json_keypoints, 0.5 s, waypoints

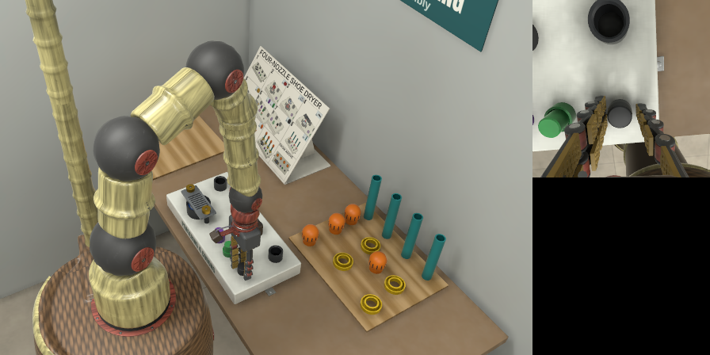R 338 179 824, -1 0 -100, 17 -98 0, 40. Base. Camera 27 -809 2144, 25 68 -69, 95 -31 4
{"arm": {"points": [339.5, 178.7, 944.1, 333.0, 207.8, 824.1, 343.4, 149.2, 824.1]}, "base": [0.0, 0.0, 0.000]}

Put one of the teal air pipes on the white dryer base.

{"arm": {"points": [358.3, 172.5, 984.1, 352.0, 201.6, 864.1, 362.4, 143.0, 864.1]}, "base": [-0.7, 0.5, -0.001]}
